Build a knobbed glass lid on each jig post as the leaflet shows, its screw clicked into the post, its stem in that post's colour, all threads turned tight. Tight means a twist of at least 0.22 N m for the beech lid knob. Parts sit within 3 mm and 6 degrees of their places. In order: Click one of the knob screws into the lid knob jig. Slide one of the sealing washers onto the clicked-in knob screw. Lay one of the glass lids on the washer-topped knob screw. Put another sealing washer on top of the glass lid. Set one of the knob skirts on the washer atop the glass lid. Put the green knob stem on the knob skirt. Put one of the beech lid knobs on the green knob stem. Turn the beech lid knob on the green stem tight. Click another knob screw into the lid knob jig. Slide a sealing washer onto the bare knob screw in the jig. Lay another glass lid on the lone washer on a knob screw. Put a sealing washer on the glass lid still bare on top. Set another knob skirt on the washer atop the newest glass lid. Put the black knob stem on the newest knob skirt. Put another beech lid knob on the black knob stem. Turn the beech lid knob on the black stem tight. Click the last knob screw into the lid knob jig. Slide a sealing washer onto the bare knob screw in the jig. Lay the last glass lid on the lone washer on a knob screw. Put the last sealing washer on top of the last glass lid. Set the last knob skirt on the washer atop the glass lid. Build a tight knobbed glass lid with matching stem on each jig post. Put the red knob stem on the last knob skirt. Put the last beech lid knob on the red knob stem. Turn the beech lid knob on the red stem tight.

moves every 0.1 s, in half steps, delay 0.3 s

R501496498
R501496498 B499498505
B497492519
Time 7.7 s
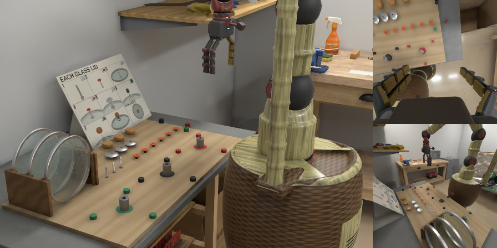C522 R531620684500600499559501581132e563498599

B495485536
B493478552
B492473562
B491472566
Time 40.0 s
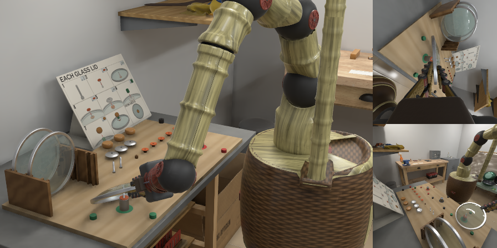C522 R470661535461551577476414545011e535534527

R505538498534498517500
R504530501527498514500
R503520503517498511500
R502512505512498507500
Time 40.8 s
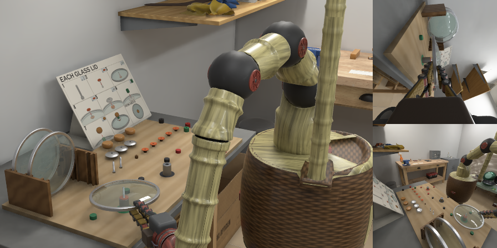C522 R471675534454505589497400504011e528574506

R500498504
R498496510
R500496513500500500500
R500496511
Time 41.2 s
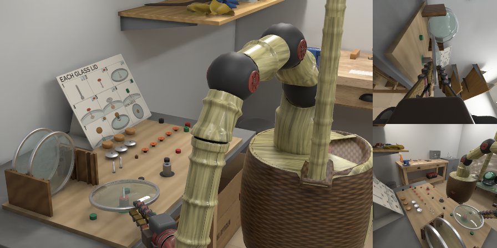C522 R471675534454505589497400504011e527574505

R502502507
R501504503501502503500
hold
R502498501
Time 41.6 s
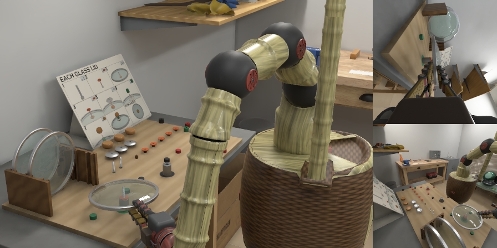C522 R470676536454507589496400505011e526573506

hold
hold
R504504501
R502516501504500501500
R502522501506500502500
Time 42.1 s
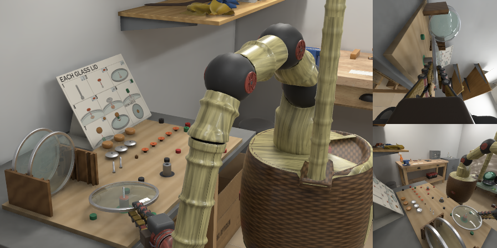C522 R470677536455507589497400506011e526575506

R501518503504500501510
R501508503501498503509
hold
R504496501
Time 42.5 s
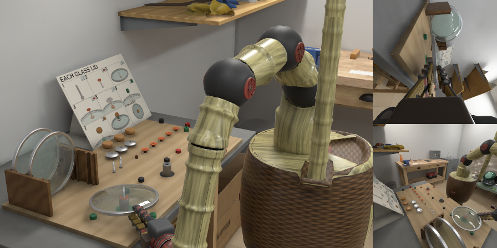C522 R470680536455505589497400504011e525579505

hold
hold
hold
hold
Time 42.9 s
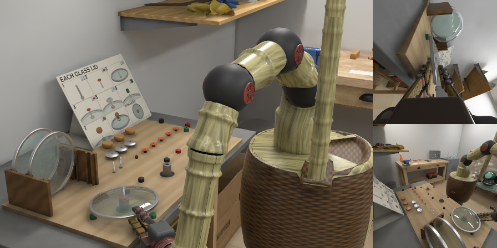C522 R470682536454505589498400504022e525580505

R502500501488500493500
R503506499477500487500
R507502494480500490500
R510500489
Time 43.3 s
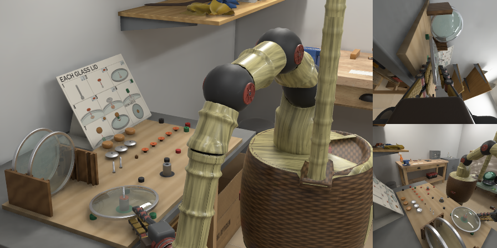C522 R470682536454505589497400505021e525580505

R511498481
R511498481
R513496483
R510494489
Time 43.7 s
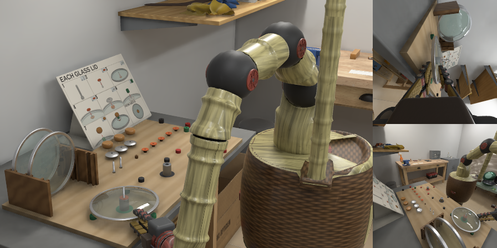C522 R471683534455518587491402515021e526574506

hold
R503496499
hold
hold
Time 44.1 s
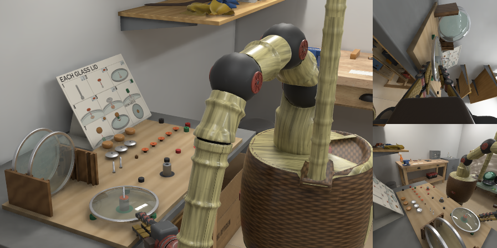C522 R473683531455518587491402515021e528574504

R503478503
R503456510497502501518
R502438530489506500500
R500434558483510500500
R497440584474514501500
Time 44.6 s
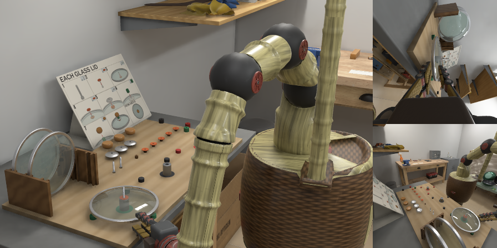C522 R473681531455518587491402515021e529570505

R495454600468518499500
R494466607466520500500
R498476610466522500500
R498484610464522499500
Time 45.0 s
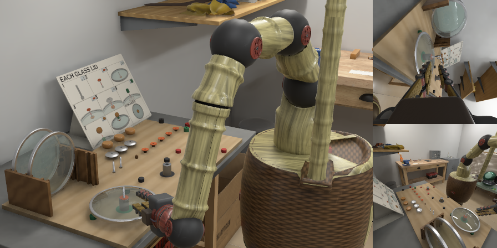C522 R472670541460528587493404527021e528555515

R495488611464522499500
R497492612464520499500
R497494612464520499500
R497496612463520501500
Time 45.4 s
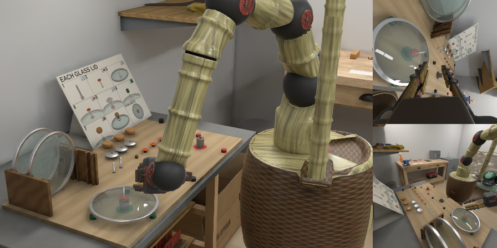C522 R471665564473550582498414551039e526536537

R495500611463520501500
R497502612464520499500
R495504611466520500500
R496506609466520500500
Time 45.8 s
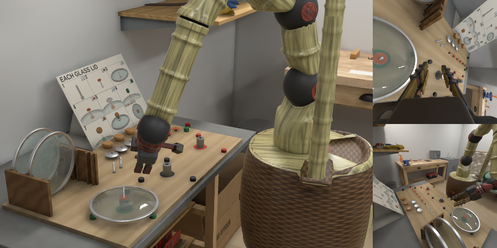C522 R469665587484570569508431572039e527524560

R496506609465520502500
R496510609465520502500
R495512611466520500500
R495514611466520500500
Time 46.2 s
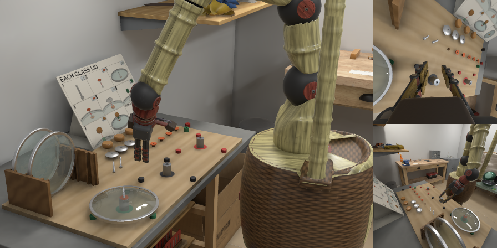C522 R468667610493586550519452585039e529518580

R496516609466518500500
R498520604468518501500
R497524593470516502500
R497526576476514502500
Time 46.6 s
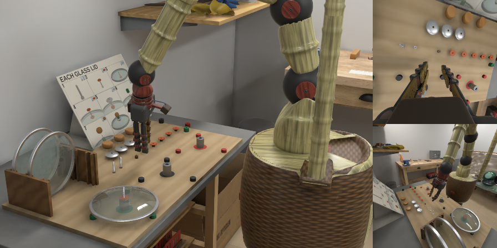C522 R466670633499596527533475591039e526517600

R500526558483510500500
R500524534489506500500
R501520513
R502510501
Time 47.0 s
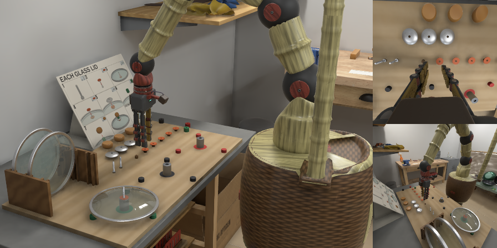C522 R465675653501600504544496590039e522523619

R501500498
hold
hold
R503498499
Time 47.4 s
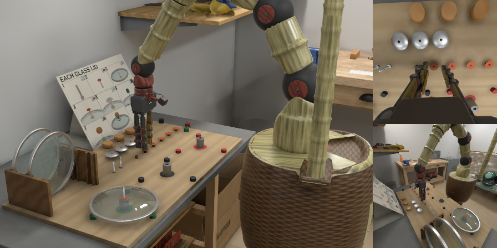C522 R465680658501600499546500589039e520528625

hold
hold
R501498496
hold
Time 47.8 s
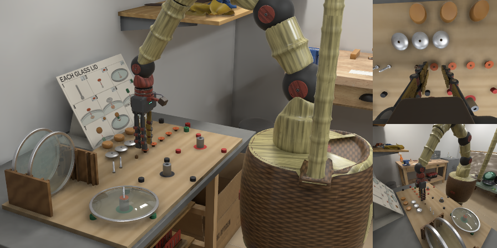C522 R465680658501600500546500589039e520528625

hold
hold
R503506499
R501514498
R501518498
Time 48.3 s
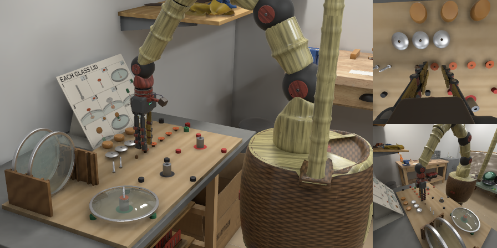C522 R465680658501600500546500589039e520528625

R500512500
R502506501
hold
R503496499
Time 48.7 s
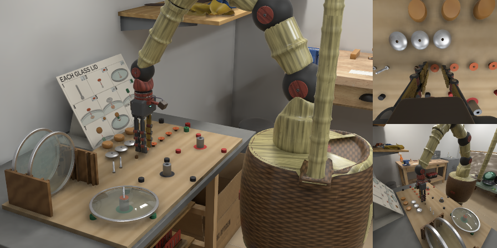C522 R464684657501600500546500589039e518530626

R503496499500500500480
hold
hold
hold
hold
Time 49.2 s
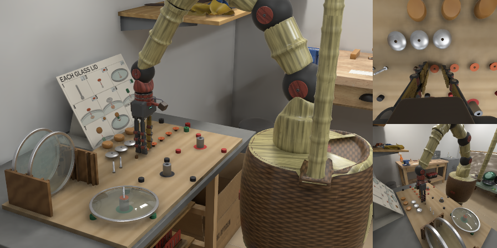C522 R465684658501600500546500589039e518530626

hold
hold
hold
R501496498500500500495
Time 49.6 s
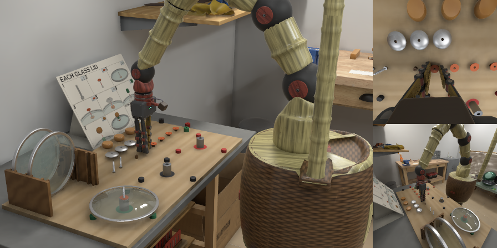C522 R464684658501600500546500589024e518530626

hold
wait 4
R503480497
R502464490
R499448468
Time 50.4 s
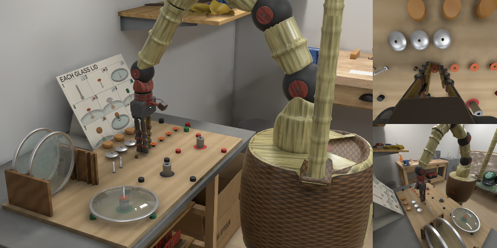C522 R464684657501600499546500589023e518530626

R499446440
R495448417
R493458404
R493464399
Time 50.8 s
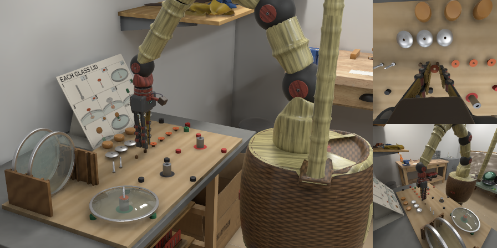C522 R464675651501600500546500589023e522524620

R493468397
R494472395
R496476396
R494478395
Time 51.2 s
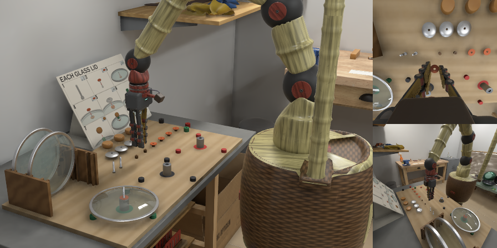C522 R462668631501600501546499589023e525517607

R495480394
R495482394
R494486395
R494488395497500501500
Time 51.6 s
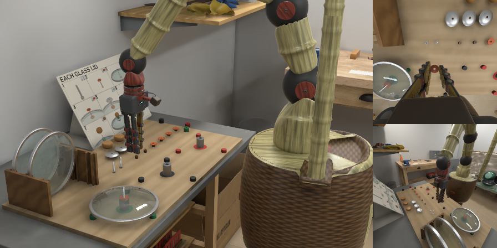C522 R461664611501600501546499589023e527514599

R492490395
R495492394
R494496395
R493502404
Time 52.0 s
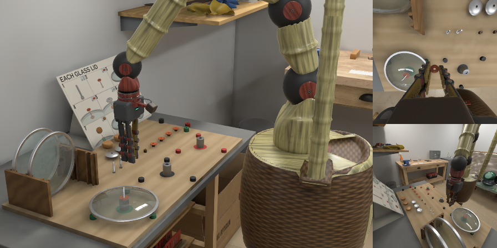C522 R460662589501600501546499589023e528512588

R495508415
R497514435
R498520454
R499522478
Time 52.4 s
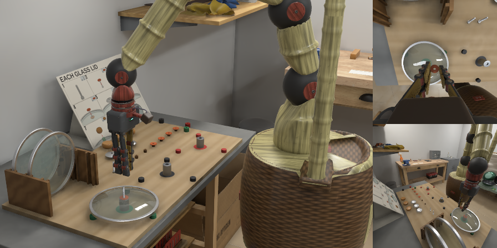C522 R458662568501600501546499589023e527513578

R502520494
R504512501
R504502501
hold
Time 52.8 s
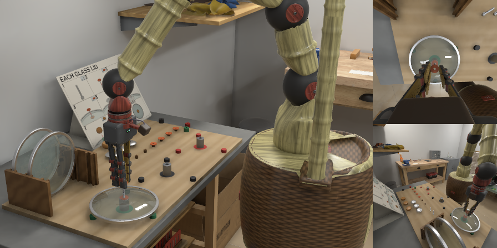C522 R457666559501600500546499589023e524516573

hold
hold
hold
R501496503
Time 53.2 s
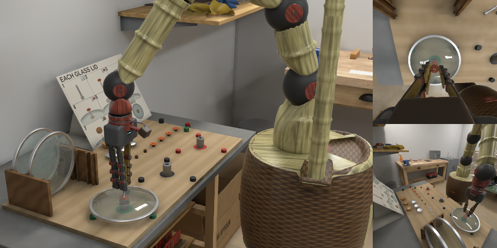C522 R457668559501600500546500589023e523517573

hold
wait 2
R504502501
R504506501
R503508503
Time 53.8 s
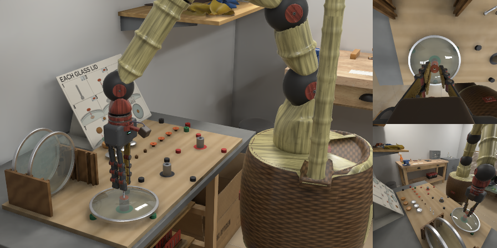C522 R457667559501600500546500589023e523517573

R501506503
hold
hold
hold
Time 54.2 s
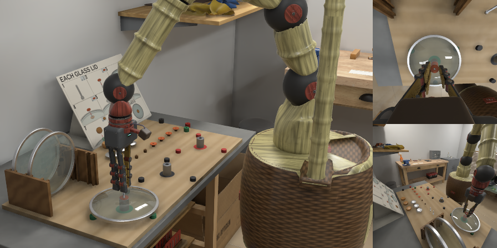C522 R457669560501600500546500589023e522518573

R502510501
R502524501
R504528501
R502518501499500502512
R502506501
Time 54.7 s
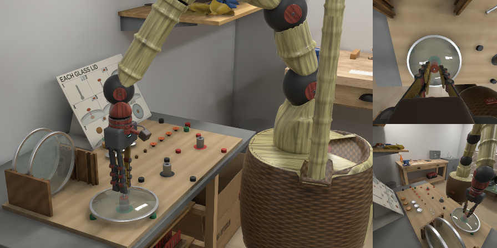C522 R457670560501600500546500589023e521519572

R504500501
hold
hold
hold
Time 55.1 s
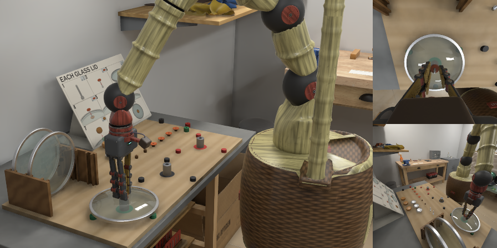C522 R457675560501600500546500589023e519521572

hold
hold
R503480503
R501462509500498500523
R496446528500494500500
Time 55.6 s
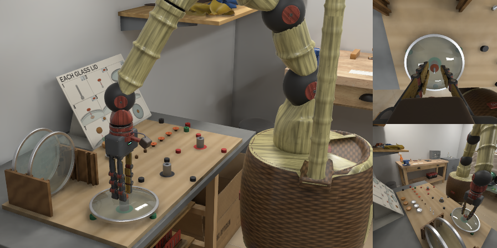C522 R457675560500600500546500589035e519521572

R491446552500488500500
R483456579500480500500
R479470597501476498500
R476484606501474498500
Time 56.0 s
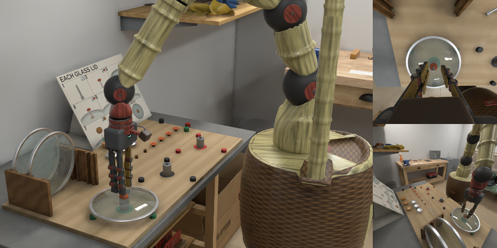C522 R457669562500600500545500590036e522518574

R476492606500472500500
R477500607502472501500
R477502607502472501500
R477506607502472501500
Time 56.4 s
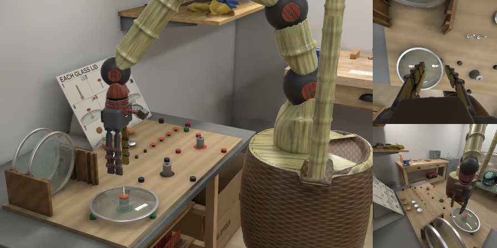C522 R452663580501600499529501596058e523516583

R476510606502474501500
R476514604502474501500
R478518605502474501500
R478522605502474501500
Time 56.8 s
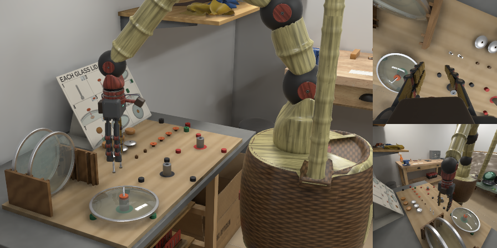C522 R447664602501600498509501600058e519519594

R477524602502474501500
R480526595502474501500
R481528587501478503500
R485530569503482503500
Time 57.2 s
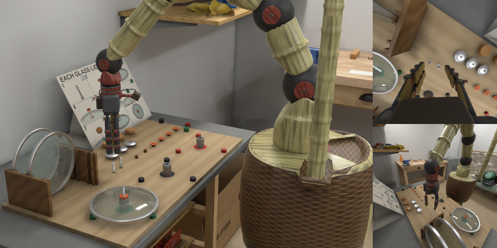C522 R441668624502600498490502600058e514525605

R491528552504486501500
R495524530502492501500
R500520513
R501510503
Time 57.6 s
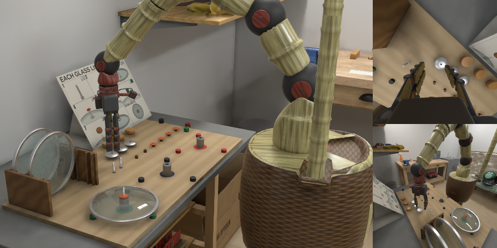C522 R437674642501600498474502597058e509533615

R503502499
hold
hold
hold
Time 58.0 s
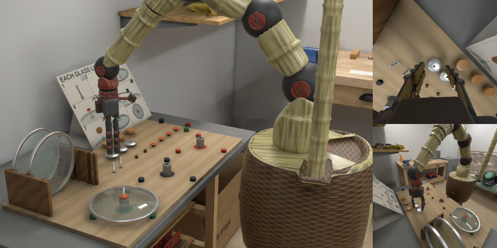C522 R436679647501600499470501596058e507537618

hold
R502510501
R501522498
R503526499
R500518500
